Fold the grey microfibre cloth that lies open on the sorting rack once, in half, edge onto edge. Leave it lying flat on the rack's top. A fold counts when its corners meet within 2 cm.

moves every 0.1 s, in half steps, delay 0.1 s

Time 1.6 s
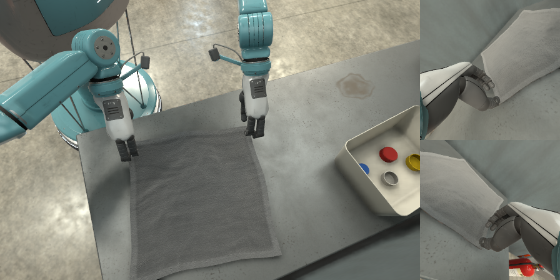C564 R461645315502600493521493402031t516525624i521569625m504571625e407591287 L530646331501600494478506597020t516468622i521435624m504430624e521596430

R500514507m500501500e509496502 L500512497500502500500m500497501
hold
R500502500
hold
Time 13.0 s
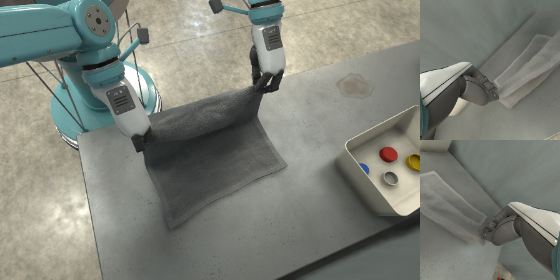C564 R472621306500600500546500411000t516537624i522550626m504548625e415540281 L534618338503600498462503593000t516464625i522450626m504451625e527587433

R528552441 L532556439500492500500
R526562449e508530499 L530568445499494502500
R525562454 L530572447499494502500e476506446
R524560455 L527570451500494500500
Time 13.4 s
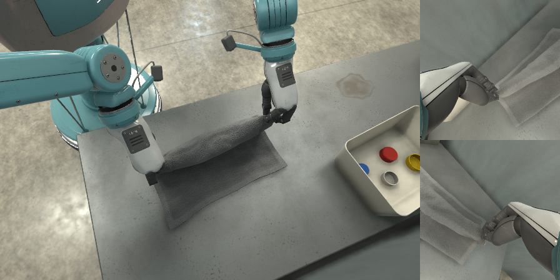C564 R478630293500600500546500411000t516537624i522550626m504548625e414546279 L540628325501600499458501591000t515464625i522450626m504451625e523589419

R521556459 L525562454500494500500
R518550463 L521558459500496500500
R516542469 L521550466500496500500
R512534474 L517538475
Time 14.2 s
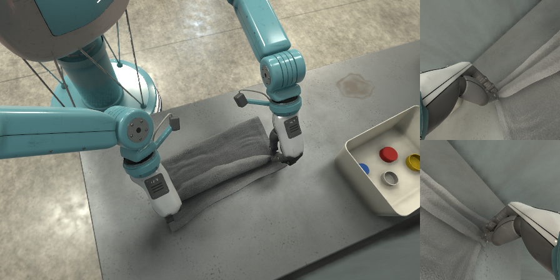C564 R485648280500600500546500411000t516537624i522550626m504548625e418556281 L548648311500600500453500589000t515464625i522450626m504451625e511586398

L501502498
hold
hold
hold
R499500502t504535483i496476488m501491494 Lt504464482i497523488m500509494
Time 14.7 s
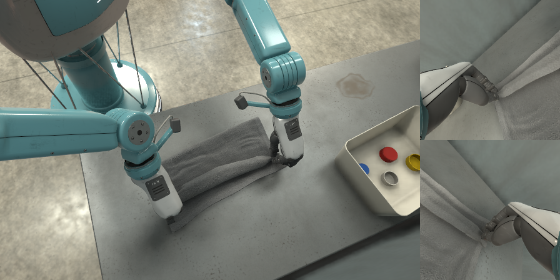C564 R485648280500600500546500411000t516537624i522550626m504548625e418557281 L548648310500600500453500588000t515464625i522450626m504451625e510586397

R496500505t501516493i499497498m500504498 Lt502483493i499503498m500496498
R496500505t499493499i499515501m499516500 L500498500t500506499i500486501m501483501
R498500503t498484500i500520500m499521501 Lt500516500i500480500m501479501
R500500500498498499500t498479501i499522499m498522501 L502500497498498499500t500519500i500478499m501481500
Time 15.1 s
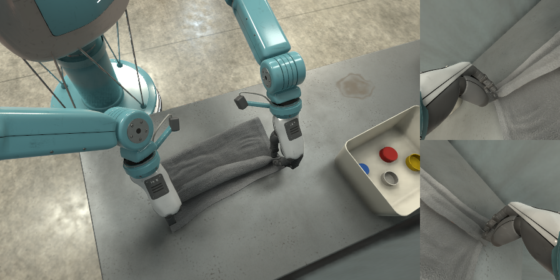C564 R485648280500600500546500411006t516537623i522558626m505558624e418557281 L548648310500600500453500588007t515464624i521443626m504441625e510586397

R504498495497498498500t499487501i499512499m499512500 L505500494496498499500t500513500i500487499m500489500
R507498490492498497500t500496500i499503499m499504500 L506498489492498497500t500504500i500496499m500496500
R510498483489496494500m500499500 L509498484488496493500i500501500m500500501
R517500475484494491500 L513498477483494490500t500499500
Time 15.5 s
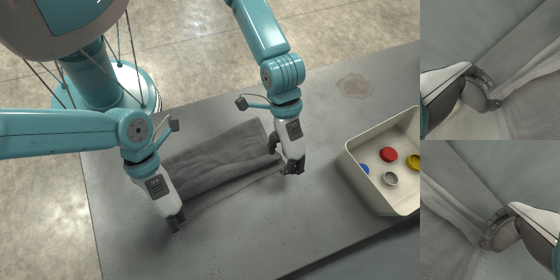C564 R486648279502600496548496412038t515521624i521573625m504574625e418557281 L549648308502600496452504588038t515480624i521427625m504427625e510586396

R520498467481494488500 L516496472481494488500t500499500
R525492461484496491500 L515484474484496491500
R523484460489496494500 L513470480489496494500e505482494
R513464477 L506454492e525484517
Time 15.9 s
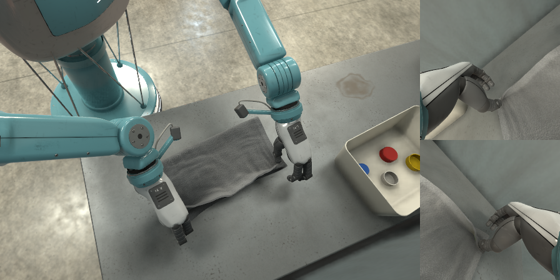C564 R491647271509599485550483415036t515521624i521573625m504573625e419559281 L553646303509598485450518585036t515479624i521428625m504428625e508586395

R500444497 L498444506
R494432511 L492440514
R494432515 L491440516
R492438514e490456497 L492446514
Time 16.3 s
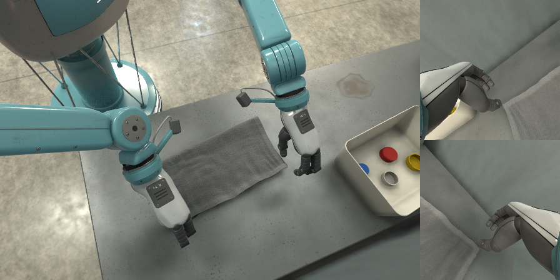C564 R491635271510598484551481416036t515521624i521573625m504573625e416553280 L552634304510598484449519584036t515479624i521428625m504428625e514584400

R493448512 L494454511
R494464508 L495466506
R496478505 L496480505
R499488502 L499492502
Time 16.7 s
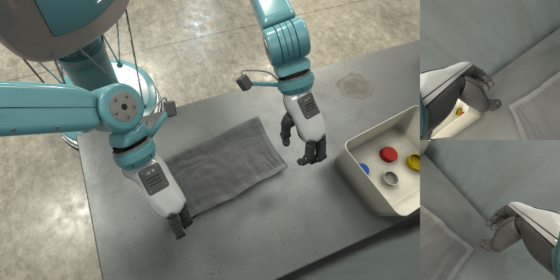C564 R489626273510598484551481416036t515521624i521573625m504573625e414545279 L551626306510598484449519584036t515479624i521428625m504428625e518583405

hold
hold
L500500500
hold
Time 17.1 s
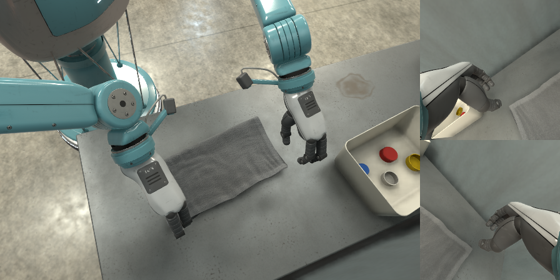C564 R489625273510598484551481416036t515521624i521573625m504573625e413544279 L551625306510598484449519584036t515479624i521428625m504428625e519582405

hold
hold
hold
hold
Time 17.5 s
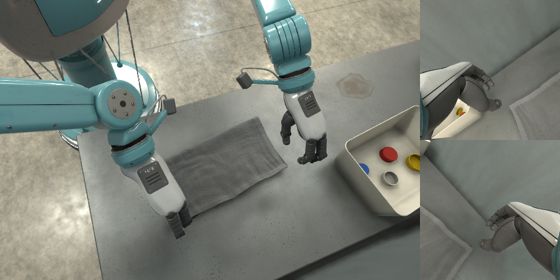C564 R489625273510598484551481416036t515521624i521573625m504573625e413544279 L551625306510598484449519584036t515479624i521428625m504428625e519582405

hold
hold
hold
hold
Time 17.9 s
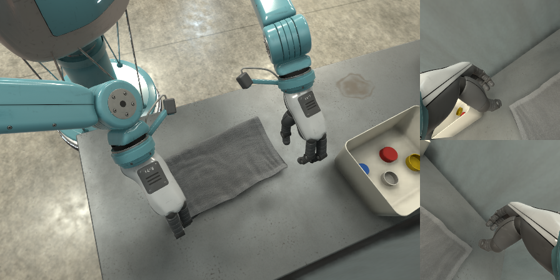C564 R489625273510598484551481416036t515521624i521573625m504573625e413544279 L551625306510598484449519584036t515479624i521428625m504428625e519582405

done
